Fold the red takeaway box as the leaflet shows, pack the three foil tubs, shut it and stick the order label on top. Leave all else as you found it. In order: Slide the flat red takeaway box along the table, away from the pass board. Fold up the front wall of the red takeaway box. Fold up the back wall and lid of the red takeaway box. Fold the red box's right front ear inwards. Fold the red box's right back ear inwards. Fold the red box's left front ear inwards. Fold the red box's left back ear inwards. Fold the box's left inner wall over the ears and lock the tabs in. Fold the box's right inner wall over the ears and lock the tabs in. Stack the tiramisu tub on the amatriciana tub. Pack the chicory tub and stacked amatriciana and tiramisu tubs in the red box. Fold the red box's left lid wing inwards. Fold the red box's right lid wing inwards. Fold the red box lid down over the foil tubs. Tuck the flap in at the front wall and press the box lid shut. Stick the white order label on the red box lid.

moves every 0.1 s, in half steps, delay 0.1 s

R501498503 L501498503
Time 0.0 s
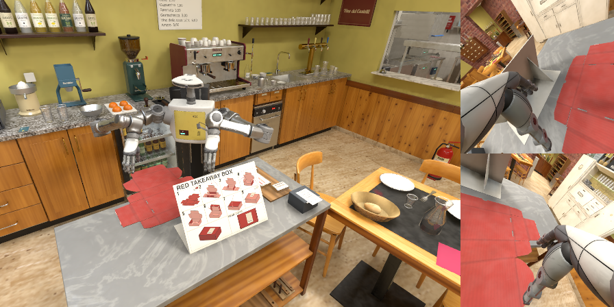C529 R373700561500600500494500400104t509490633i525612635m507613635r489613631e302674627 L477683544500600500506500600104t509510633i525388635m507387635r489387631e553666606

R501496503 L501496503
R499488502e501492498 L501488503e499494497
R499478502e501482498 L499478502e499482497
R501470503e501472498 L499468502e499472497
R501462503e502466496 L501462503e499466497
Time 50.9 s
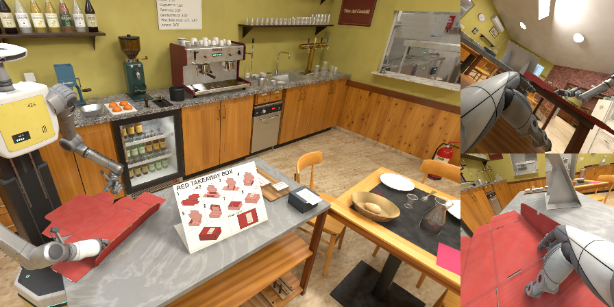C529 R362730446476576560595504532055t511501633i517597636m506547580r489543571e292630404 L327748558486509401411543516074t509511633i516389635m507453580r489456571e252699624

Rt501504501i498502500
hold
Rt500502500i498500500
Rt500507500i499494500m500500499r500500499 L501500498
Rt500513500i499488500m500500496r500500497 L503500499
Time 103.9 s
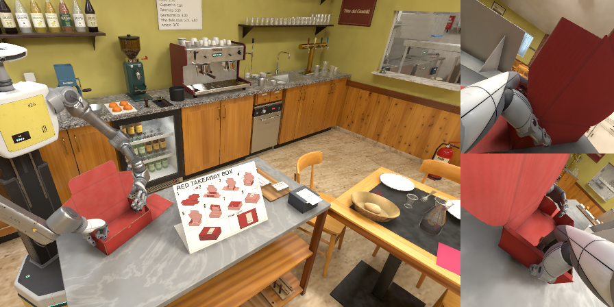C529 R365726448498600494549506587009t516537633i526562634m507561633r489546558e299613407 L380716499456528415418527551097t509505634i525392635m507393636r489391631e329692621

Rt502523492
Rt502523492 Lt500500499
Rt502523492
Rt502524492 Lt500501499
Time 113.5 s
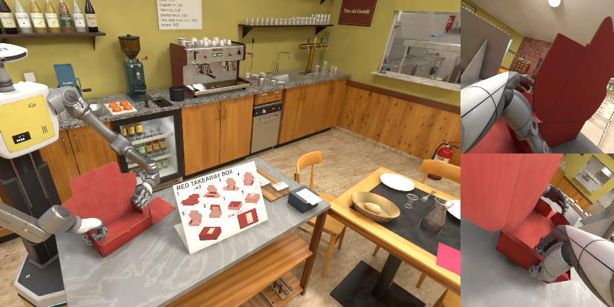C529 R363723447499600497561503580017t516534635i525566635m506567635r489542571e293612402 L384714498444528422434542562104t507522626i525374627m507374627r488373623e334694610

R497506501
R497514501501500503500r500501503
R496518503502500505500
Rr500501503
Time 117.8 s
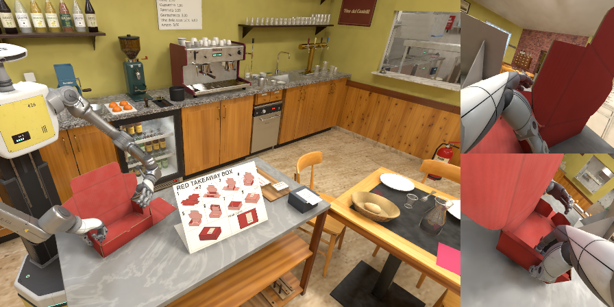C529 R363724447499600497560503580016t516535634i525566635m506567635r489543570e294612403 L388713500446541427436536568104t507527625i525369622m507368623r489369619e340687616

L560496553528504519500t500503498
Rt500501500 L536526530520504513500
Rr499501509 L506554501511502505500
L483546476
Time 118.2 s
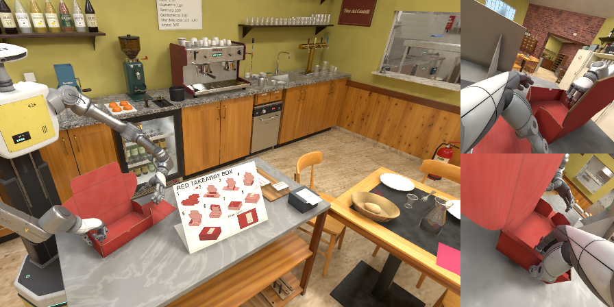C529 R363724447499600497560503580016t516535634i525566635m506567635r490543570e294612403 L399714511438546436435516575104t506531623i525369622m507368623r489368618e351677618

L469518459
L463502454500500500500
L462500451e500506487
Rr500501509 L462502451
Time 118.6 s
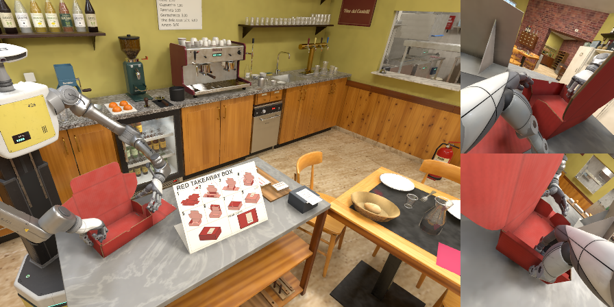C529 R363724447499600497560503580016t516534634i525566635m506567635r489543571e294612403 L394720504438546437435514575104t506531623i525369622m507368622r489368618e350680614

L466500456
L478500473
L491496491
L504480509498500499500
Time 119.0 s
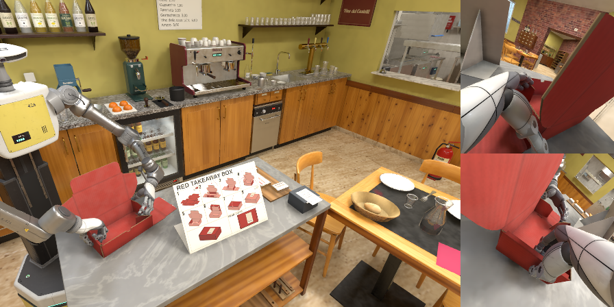C529 R363724447499600497560503580016t516534634i525566635m506567635r489543571e294612403 L387720496438546437435514575104t506531623i525369622m507368622r489368618e349681612

L510464516495500497500
L502470510483498494500
L489488499472496493500
L482500491467496490500
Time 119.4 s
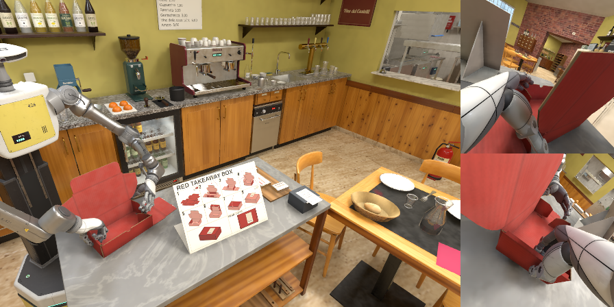C529 R363724447499600497560503580016t516534634i525566635m506567635r489543571e294612403 L388715497439544434435520573104t506531623i525369622m507368623r489368618e348682615

L482504491469496491500
L488504494480498494500
hold
Rt500502499
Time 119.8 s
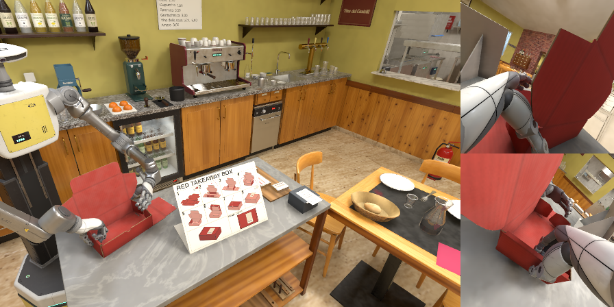C529 R363724447499600497560503580016t516534634i525566635m506567635r489543571e294612403 L385714496443534425435538566104t506531623i525369622m507368623r489368618e338691610

hold
hold
L501502498504500505500
L502508496507502513500
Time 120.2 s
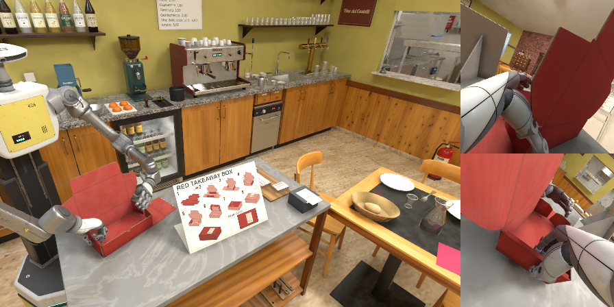C529 R363724447499600497560503580016t516534634i525566635m506567635r489543571e294612403 L385715496443533425435538566104t506531623i525369622m507368623r489368618e338691610

L502512496509502513500
L502510496508502511500
L505506496508500506500
L505506496508500506500
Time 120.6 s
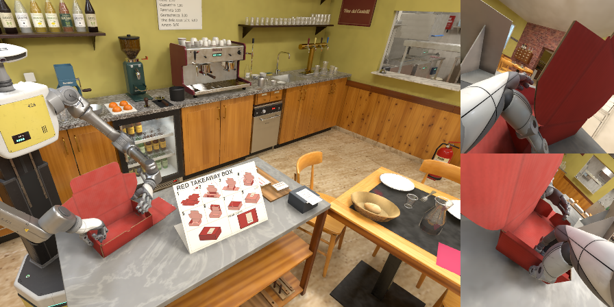C529 R363724447499600497560503580016t516534634i525566635m506567635r489543571e294612403 L385716495439532427433529569104t506531623i525369622m507368623r489368618e340690609

L502506496506500505500
Rt500502500 L501504498r497500501
Rr499502508
Lr495501501
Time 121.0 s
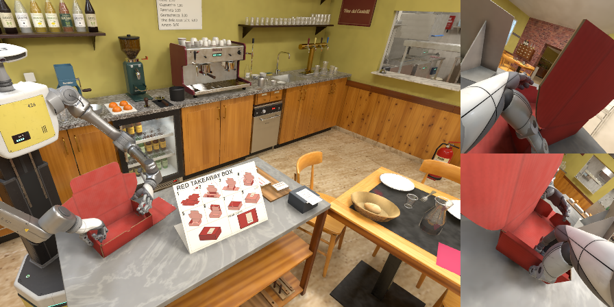C529 R363724447499600497560503580016t516534634i525566635m506567635r489543571e294612403 L386717495439534428432525569104t506531623i525369622m507368622r492367618e342688609

Li500499499r494502501
R494514499503502504500 Lt501495502i500503502m500504503r496505504
R490510497503506504500 L501504498502500505500t501491504i500506506m500507506r497508506
R490508497r500501508 L501506498504502506500t501489505i500510508m500505504r497510508
R492506498 Lt500499502i500504504m499505504r496505504
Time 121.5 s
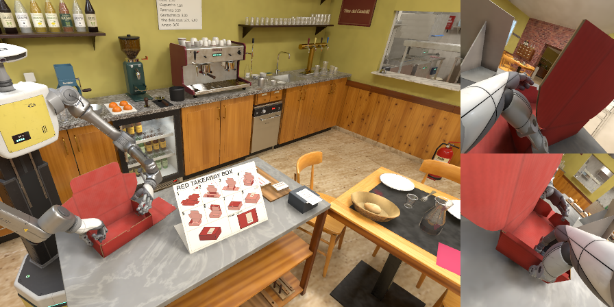C529 R363723447499600497562503578016t516535634i525566635m506567635r489544572e293612402 L386717495439534428432525569104t507528624i525371624m507372625r493371621e342688609

Rt500499500 L499506497t499506497i500505503m499505503r495505504
L500506496504500506500t499501499i500504501m499502500r495506504
Rr501501504 Lt499496502i500506502m499503500r495502502
L499508497504500506500t499493503i500505502
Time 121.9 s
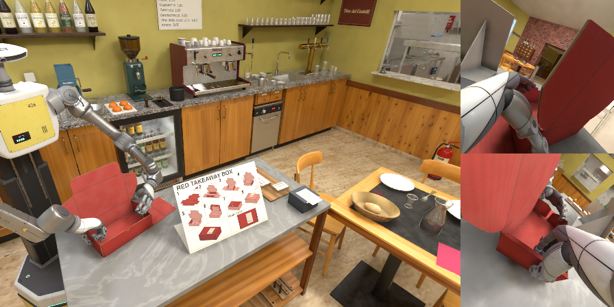C529 R363723446498600497562503578016t516535634i525566635m506567635r489544575e293611402 L387717494439534429432524570104t507528625i525379630m507377629r494377626e343688609

Rr501501503 Lt499494503i500504502m499502501
L499508497504502506500t499497501i500502501r495505503
Rr500500502 Lt499499500i500499500m499501501e512490495
Rr500500501 L501508498504500506500t499500500
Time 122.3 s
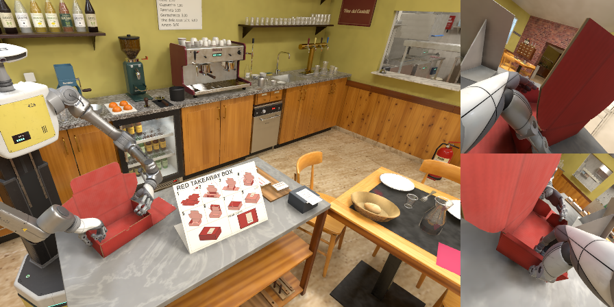C529 R363723446498600497562503578016t516535634i525566635m506567635r490544574e293611402 L387717494439535429432523570104t507522628i525384632m507378629r494379627e343688609

L500508500t499499500i500499500
Rr499500501 Lt499498500i500501500m499501500r494503502
R494508499r499499501 Lt500489502i500509505m499509505r494505503
Rr499499501 Lt500489502i500504502m499502501r494498499
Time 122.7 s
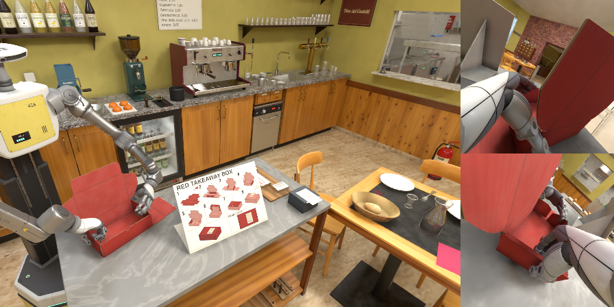C529 R363723446498600497562503578016t516535634i525566635m506567635r490544573e293611402 L387717494439535429432523570104t507522628i525383631m507379630r495381628e344687610

Rr500499500 Lt500491502m499506503r494504501
Rr500499500 Lt499496501i500505501m499505502r494510503
Rr500498500 Lt499498501
Lt499499500
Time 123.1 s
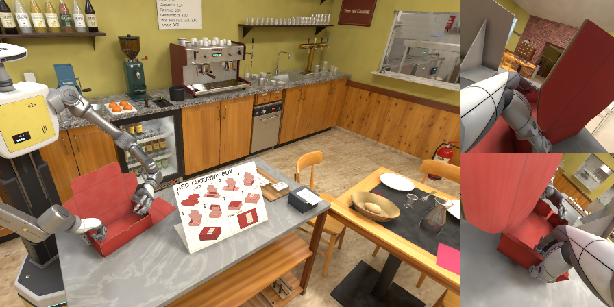C529 R362723447498600497562504578016t516535634i525566635m506567635r489544572e293611403 L387717494439535429432523570104t509513630i524392636m508384633r494383628e344687610

Rr500499500 L496508498502500505500t499498500i500497499m499502501
L496504500499500502500t499498500m499502501r494507502
L496504498499500502500t499500500m499501501
L497504496501500503500t499501500i501494499
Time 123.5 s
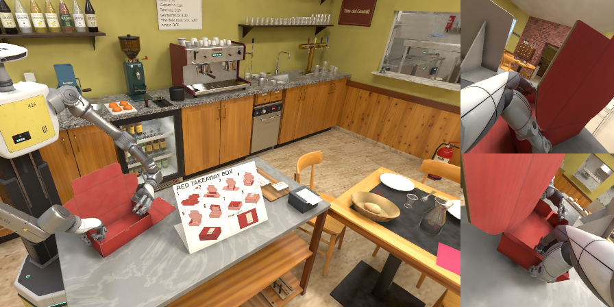C529 R362723447498600497562504578016t516535634i525566635m506567635r489543571e293611403 L387717494440536429433525570104t509512630i524396637m507388634r493387629e344687610

Rr501499501 L499504497501500503500t499501500
L499504497t499501500
L499504497
Li500499500
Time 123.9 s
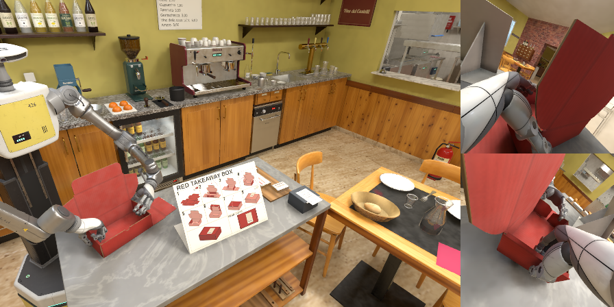C529 R362723447498600497562504578016t516535634i525566635m506567635r490543571e293611403 L388717494440536429433526570104t508515629i525391636m507388635r492390630e344687609

Lt499500500m500499500
Rr500500501
hold
L498502499498500499500
L496500500496500495500i500499500
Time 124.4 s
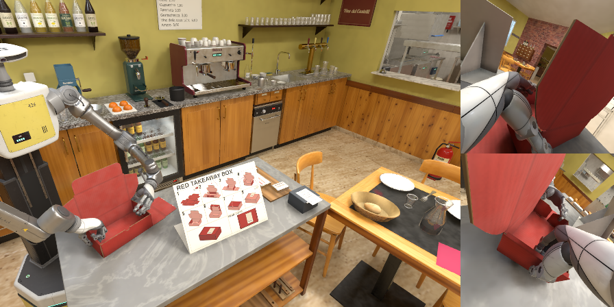C529 R362723447498600497562504578016t516535634i525566635m506567635r490543571e293611402 L388717493440536429433527569104t508517629i525390636m507387635r492390630e344687609

L496500500496500495500
Rr499500501 L496498500497502496500
L496498498496502498500r499502501
L496498498
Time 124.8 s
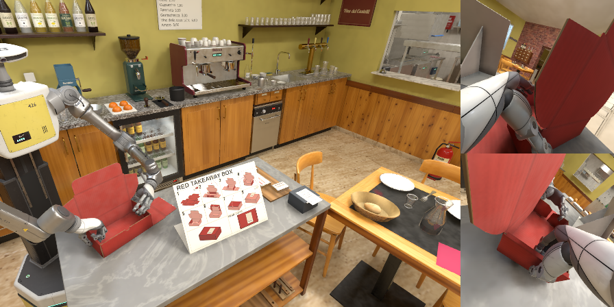C529 R362723447498600497562504578016t516535634i525566635m506567635r489543571e293611402 L387716494441536428435531569104t508517629i525391636m507387635r489392631e342688609

hold
hold
hold
Rr501500502
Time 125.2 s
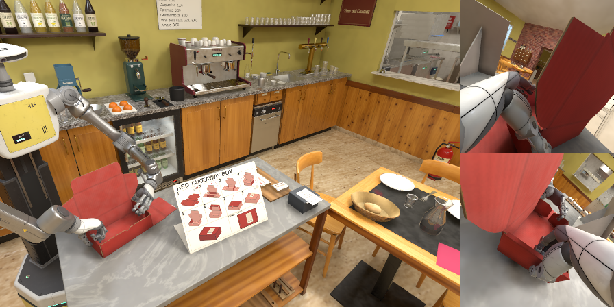C529 R362723446498600497562503578016t516535634i525566635m506567635r489543570e293611402 L387716493441535428435532569104t508517629i525391636m507387635r489393631e342689608

Lt500499501i500487495m500494497r500487496
L496498498t500501499i500488494m500491495r500486495
Lt500501499i500490495m500493496r500488496
Lt500501499i500495497r500495498
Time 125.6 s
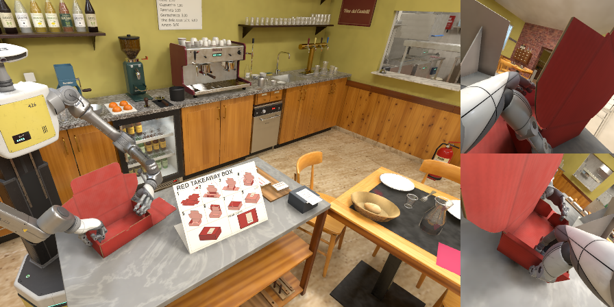C529 R362723446498600497562503578016t516535634i525566635m506567635r490543571e293611402 L387716493441535428435532569104t508518628i525381632m507380631r488381628e342689608

Li500495497
R498498499500500500500m500499500r500500503 Li500494497
hold
Ri500499500
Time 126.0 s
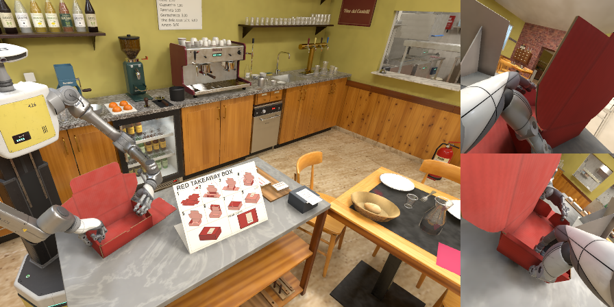C529 R363723446498600497562503578017t516534634i526568635m507568636r490543572e293611402 L387716493441535428435532569104t508519628i525381632m507379631r489378626e342689608

R497502501r499501501
hold
Ri500498500m501498499r499501500
R496504500 L499498502
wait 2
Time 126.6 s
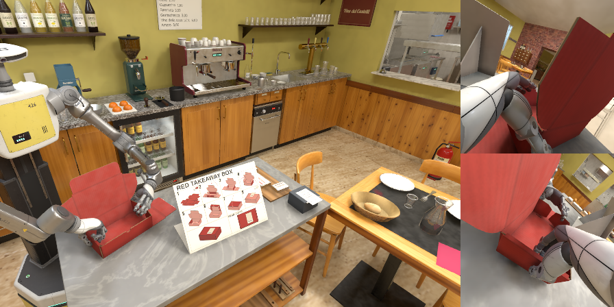C529 R363723446498600498562503578017t516534634i526567636m507567635r489544572e293611402 L387716493441535428435532569104t508519628i524380632m507379631r489378626e342689608

R497498501r501499500
Rt500501500m499499500
hold
hold
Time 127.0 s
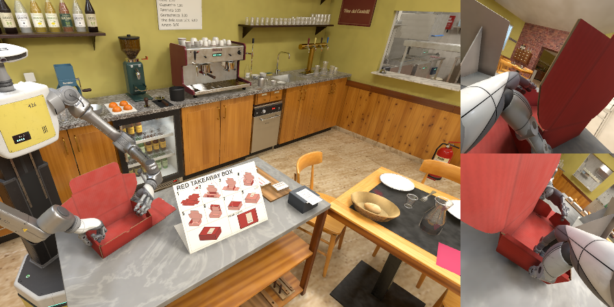C529 R362723446498600498562503578017t516534634i526567636m507567635r489543572e293611402 L387716493441535428435532569104t508519628i524380632m507379631r489378626e342689608

hold
R498502499
R496502498498502499500t500502500
R496502498
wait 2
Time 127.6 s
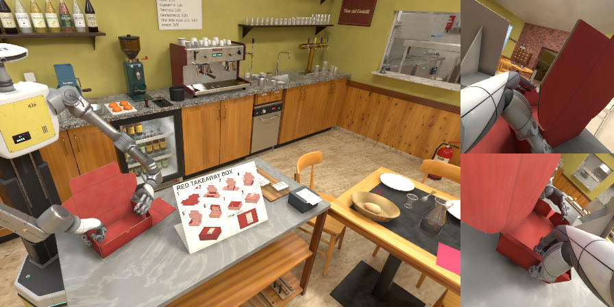C529 R362723446498600497563504578016t516534635i526567636m507567635r490543571e293611402 L387716493441535428435532569104t508519628i524380632m507379631r489378626e342689608

R496504495t500502499 L499500497503500504500
R494506495 L497502496506500505500
R494506495500502500500 L499502497506500505500
L499502497504500505500
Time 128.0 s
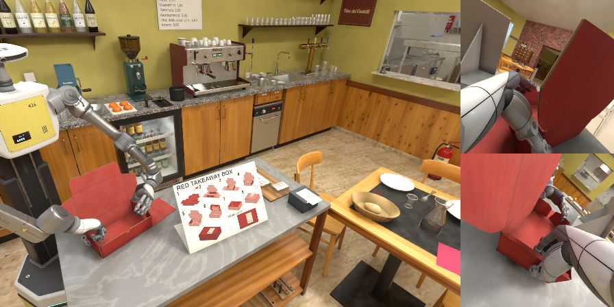C529 R362723446498600497563504578015t516535634i526567636m507567635r489544571e292611402 L387717493440536428434529570104t508519628i524380632m507379631r490377626e343688608

Rr499500501 L497504496
L496504498501500503500
L496502498r496501501
Lr496502501
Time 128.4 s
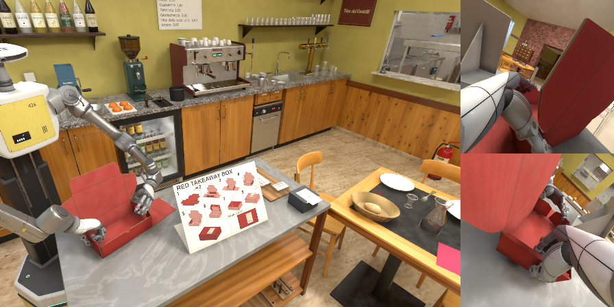C529 R362723446498600496563504577015t516535634i526567636m507567635r489544571e292611402 L387717493440536429434528570104t508519628i524380632m507379631r491377626e343687608

Rt500500499 Lr495502501
Rt500499500i499499499r501499501 L497504496
L498504495502500505500r495502501
L496504494504500506500
Rr500499502 L496504494r495502501
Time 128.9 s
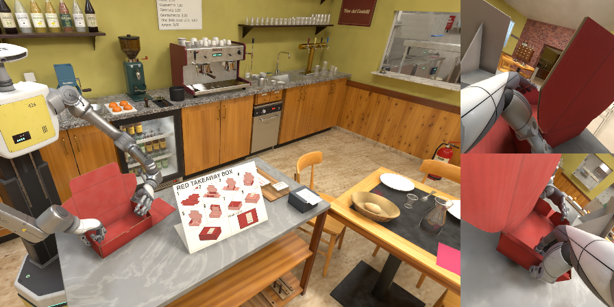C529 R362723446498600496563504577016t516534634i525567635m507567635r489544570e292611402 L387717493440536429433527570104t508519628i524380632m507379631r490378626e343687608

hold
Ri500499500
R496504498502500501500 Lt500499501r496501501
hold
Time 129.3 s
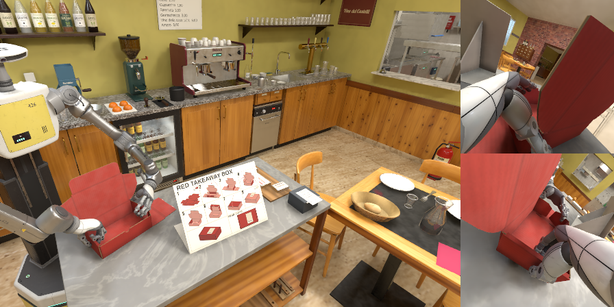C529 R362723446498600496563504577016t516534634i525567635m507567635r489543570e292611402 L387717492440537429433526570104t508519628i524380632m507379631r488379626e344687608

Rr500500503
Lt500498501
Lt501495502i500500499m500501501r497503502
Ri501499500m501500499 Li500500499
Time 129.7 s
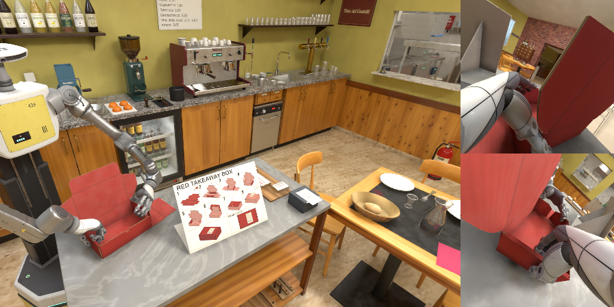C529 R362723446498600497563504577016t516534634i525567635m507567635r489543571e292612402 L387717492440537429433526570104t508520628i524380632m507379631r488379627e344687608

Rr500501503 L498502495t501494502i500500499
Lt501494502i501497498
Rm500499500 L498504495i501496497r498501500
L500502496i501496497
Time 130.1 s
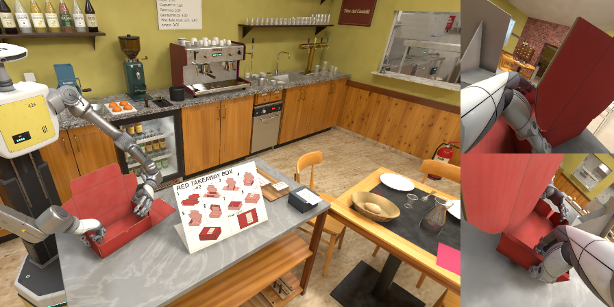C529 R362723445499600497563504577017t516534634i526567635m508567635r489543571e292612402 L387717492440537429433526570104t508517629i524385634m507380631r488381628e344687608

Ri499499500 Li500496497
Rm499499500 L498502495i500496497r498500500
Li500496497
Lt500501500i500496497r498500500
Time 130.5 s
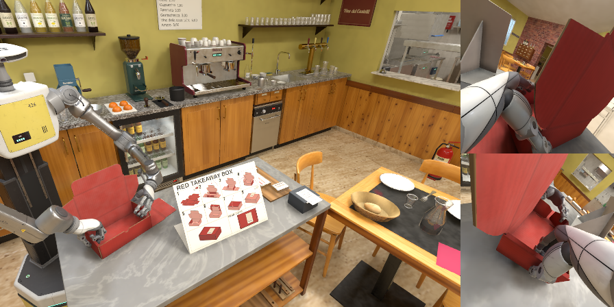C529 R362723445499600497563503577017t516534634i525567636m507567635r489543571e292612402 L388717492440536429433526570104t508514630i524385634m507380631r488381628e344687607

Li500496497
Rm500499500 Lt500501500i500496497r498500500
Lt500501500i501496497r498499500
Rt500501500m500500501r500501502 Li501496497
R496506498t501504500r500500501 Li501496497
R496508495502502501500 L496500498499502502500i500496497
R496510495t500501500m500498499r500500501 Li500496497
R496512495t501511497i499493498m500492497r500500499 L497500496499500502500t500500499i500496497
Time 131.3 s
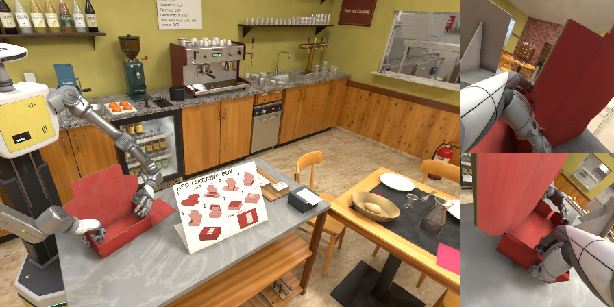C529 R362723445499600497564503577016t516535634i525567636m507567636r489544570e292612401 L388717492440536429433526570104t508517630i525385634m507380631r488379627e344687607

R496516495t502522492i498488496m499487494r500500497 Li500496497
R496516495t503530487i498485494m499485493r500501497 Li500496497
Rt503529487i498489496m499489495r500501497 L496500498i500495497r499501501
Rt503529487i499489496r500501498 Li501495497
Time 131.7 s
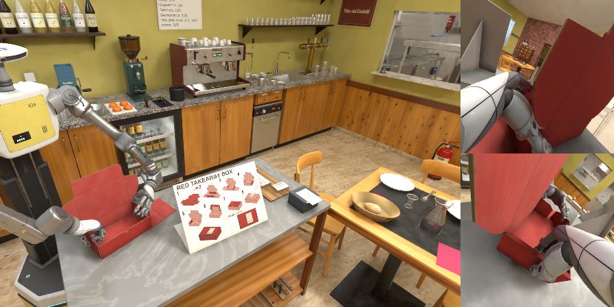C529 R362724445498600497564504577008t516537634i525562634m506562634r489546566e292612402 L388717491440536429433526570104t508517629i524385634m507380631r488379627e344687607

Rt502528488r500501498 Li501496497
Rt502527488 Li501496497r500501500
R497512501t502526489r500499499 Li500496497
R497518501502502501500t502526489r500499499 L497498501497500496500i500496497r500501500
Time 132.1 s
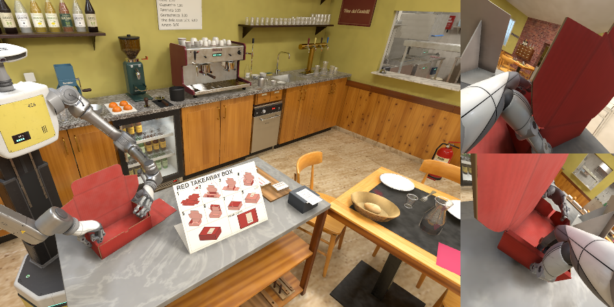C529 R362725445498600496564504577004t517540633i526560634m506560633r489548563e292612402 L387717491440536429434526570104t508517629i525385634m507380631r488379628e344687607

R497524501499502502500t502526489r500499499 L497496501496500494500i500496497
R496530500t503526489m500491496r500499499 L497496501497500496500i500496497
R496534498499502502500t503526489m500491496 Li500496497
R496540498500502504500t503527489i498491497r500499499 Li500496497
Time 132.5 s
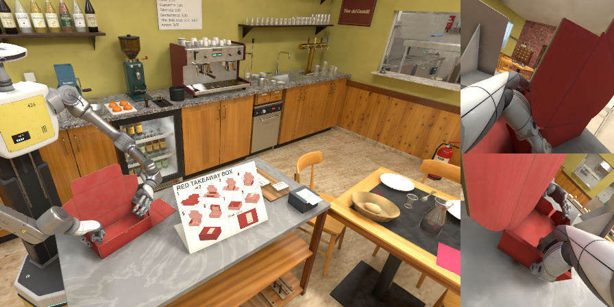C529 R362725445498600495564505577004t517539633i525559633m506559633r489548562e293612402 L387716492441537428434530569104t508517629i524385634m507380631r488380628e343688607

R495542497500502504500t503527489r500499499 Li501496497
R495542497t503528488 Li501496497
R493540496t503529488i498493497 Li501496497
Rt503529488 Li500496497r500499500
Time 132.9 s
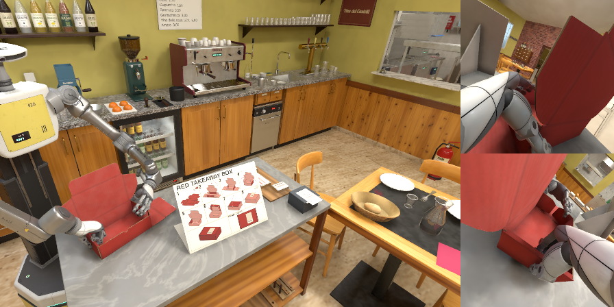C529 R362726445496600493564508577004t516537634i525557633m506556631r489547558e295612404 L387716492441536428434530569104t508517629i525385634m507380631r488380628e343688607

Rt503530488 Li500495497
Rt503530488 Li500495497
Rt503530488 Li500496497
Rt503530488 L502502496i500496497r500501500
Rt503530488 Li501496497
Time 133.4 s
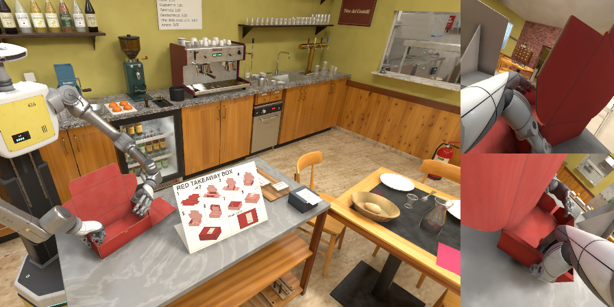C529 R362726445496600492564509577004t516536634i524556632m506556631r489547557e296612404 L387716492441536428434530569104t508517629i524385634m507380631r489379627e343688607

Rt503530488 L502502496i501496497r499501500
Rt503530488 Li501496497
Rt503530488 Li500496497
Rt503530488 L500500496i500496497
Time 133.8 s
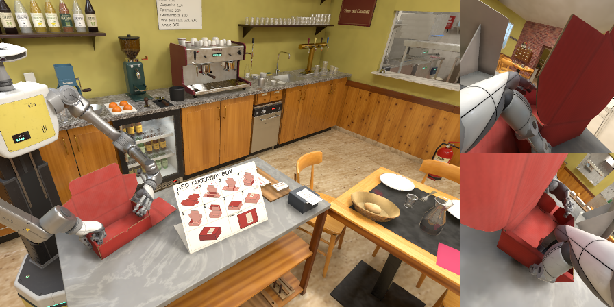C529 R362726445496600492564509577004t516536634i524556632m506556631r489547557e296612405 L387717492441536428434530569104t508517629i525385634m507380631r489380627e343688606

R490530493t503530488 L496496498496500494500t500503499i500490495m500498498r499498498
R489522490508504497500t503530488 L491490504492500480500t499506498i500489494m500494496r499495496
R489514490t503529488 L500482518497502480500t499510497i500492494m500491494r499493494
R490508493508502497500t503529487 L522476536508504493500t499510496i500488491m500491493r499487490
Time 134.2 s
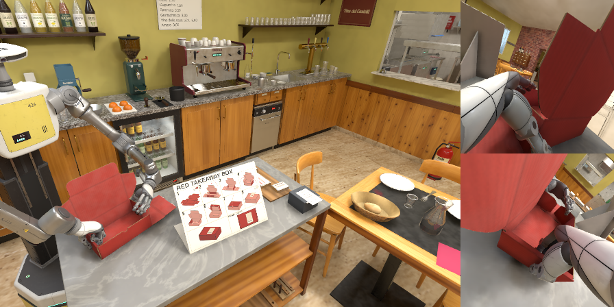C529 R362726444497600494564507576004t516538634i524558633m506557632r489547558e294612403 L387715493444539427437538568104t507521627i524379631m507376629r489377624e341689607

R493506496t503528488 L543478551521504508500i500490492r500490493
R495506497504502500500t503528488 L552478556527504518500i500493494r500494497e558436532
R495506497504502500500t503528488 L547498549524502519500e552446513
Rt503528488 L535534533520502514500t500504498
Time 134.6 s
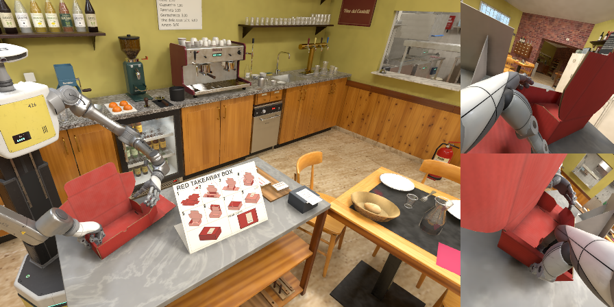C529 R362726444498600496565505576004t517538633i524559633m506558632r489547559e292613402 L396711503439546435438523575104t507526626i524369623m507369623r489366617e349681614

Rt503528488 L510550507512502511500r499501500
Rt503528488 L482536477r500501501
Rt503528488 L464516457r500501501
Rt503527488 L457504451
